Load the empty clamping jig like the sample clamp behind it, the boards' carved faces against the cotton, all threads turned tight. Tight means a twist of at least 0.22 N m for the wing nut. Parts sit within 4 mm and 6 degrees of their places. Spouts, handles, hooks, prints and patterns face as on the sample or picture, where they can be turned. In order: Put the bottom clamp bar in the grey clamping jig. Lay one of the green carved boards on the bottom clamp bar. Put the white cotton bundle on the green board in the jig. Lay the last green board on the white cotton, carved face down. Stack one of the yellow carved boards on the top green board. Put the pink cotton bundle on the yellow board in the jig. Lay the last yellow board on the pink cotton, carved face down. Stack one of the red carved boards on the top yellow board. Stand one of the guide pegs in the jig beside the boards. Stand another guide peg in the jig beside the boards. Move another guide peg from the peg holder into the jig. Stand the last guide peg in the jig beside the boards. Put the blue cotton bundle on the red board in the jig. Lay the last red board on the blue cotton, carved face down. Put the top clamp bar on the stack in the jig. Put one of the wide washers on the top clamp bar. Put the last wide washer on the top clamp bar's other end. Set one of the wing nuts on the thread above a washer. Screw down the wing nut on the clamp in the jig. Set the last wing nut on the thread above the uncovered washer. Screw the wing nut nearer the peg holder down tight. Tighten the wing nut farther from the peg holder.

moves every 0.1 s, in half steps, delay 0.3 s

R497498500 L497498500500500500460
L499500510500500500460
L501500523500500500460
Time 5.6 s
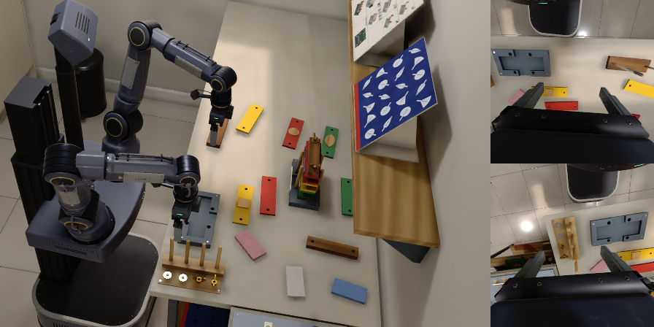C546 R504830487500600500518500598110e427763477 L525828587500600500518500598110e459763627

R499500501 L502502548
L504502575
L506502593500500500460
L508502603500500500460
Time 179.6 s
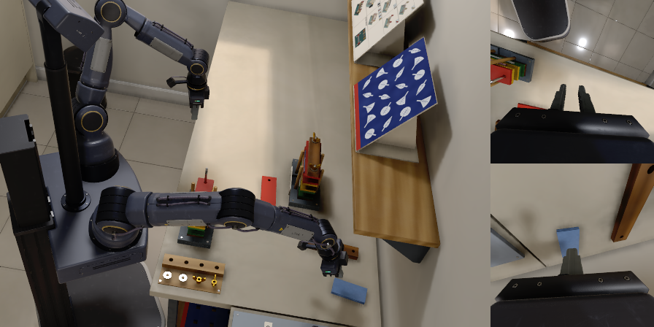C546 R637868475547588499526487596000e540785465 L504827605500600500486500599024e435731608

hold
hold
R497498500
hold
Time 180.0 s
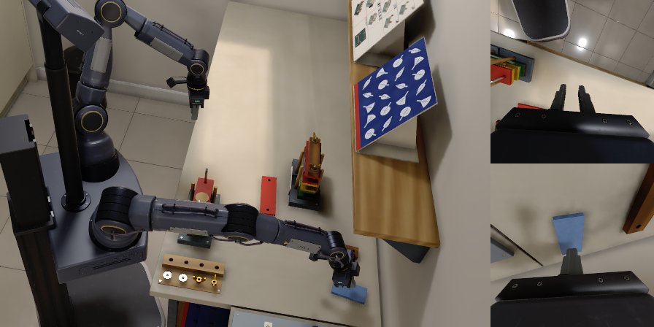C546 R644873472549587499526486595000e542793465 L504827605500600500486500599024e435731608

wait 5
R497496500
hold
hold
hold
R497510503
R497522503500500503500
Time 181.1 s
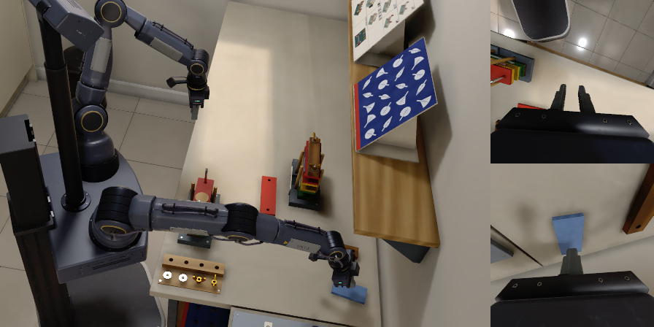C546 R643873472550587499526486595000e542792465 L504827605500600500486500599024e435731608

R494532503500500506500
R496532502
R494524500500500503500
R490516502500500503500
R476508502500500511500
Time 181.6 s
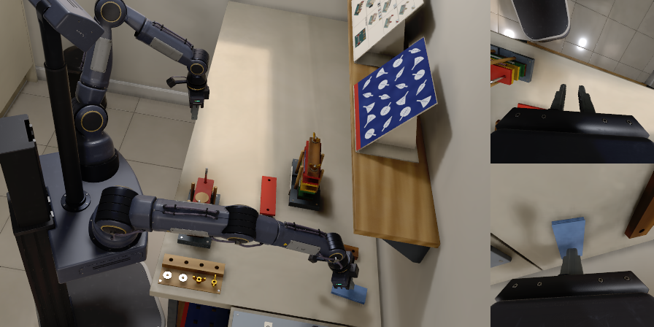C546 R643878473547588499527487595000e543798467 L504827605500600500486500599024e435731608

R458508502501500520500
R441510502501500528500
R432510503501502534500
R427512503503500535500
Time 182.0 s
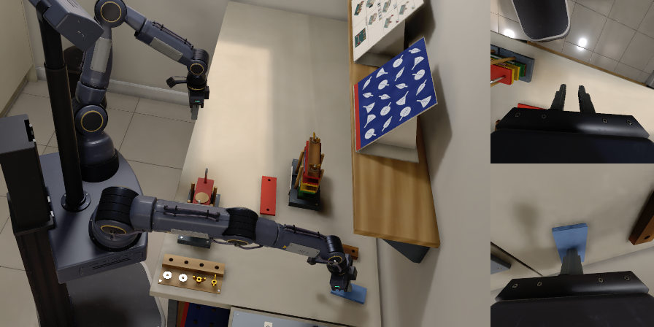C546 R641881473543590499528488595000e543798467 L504827605500600500486500599024e435731608

R424512503501500537500
R422512502500500535500
R427510503501498534500
R443510502501498528500
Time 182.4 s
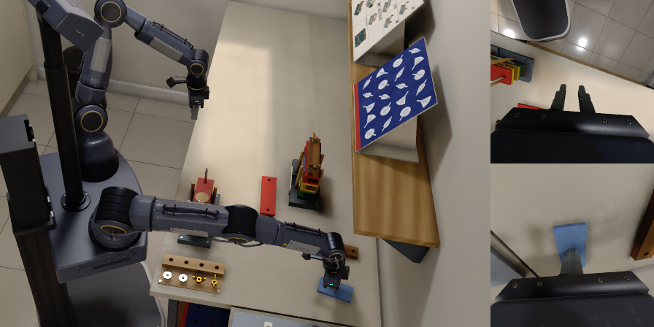C546 R628881473523597500530493595000e542795466 L504827605500600500486500599024e435732608

R460508502501500520500
R476508502
hold
hold
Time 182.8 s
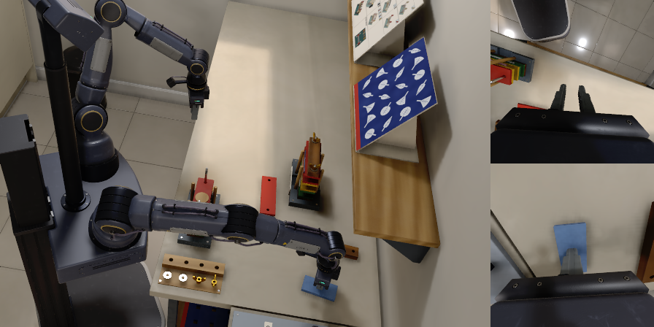C546 R617882473503600500530499595000e542795466 L504827605500600500486500599024e435732608

R490490499
R489472500500498503540
R492448500499498501540
R490444505500500500540
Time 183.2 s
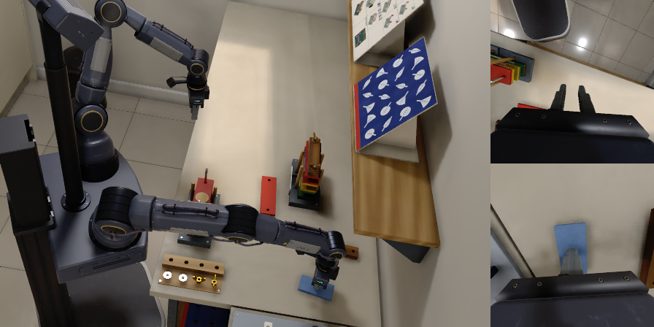C546 R616882473501600500530500595000e542794466 L504827605500600500486500599024e435732608

R492468503500500500540
R493496502500500500540
R496510502500500500540
R497504500500500500529
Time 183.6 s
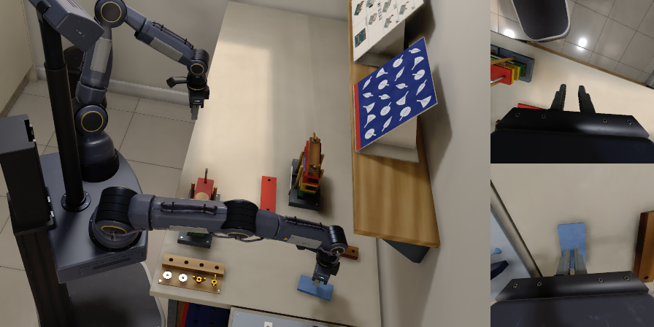C546 R614873474500600500530500595022e541786465 L504827605500600500486500599024e435731608

R497498500
hold
hold
hold
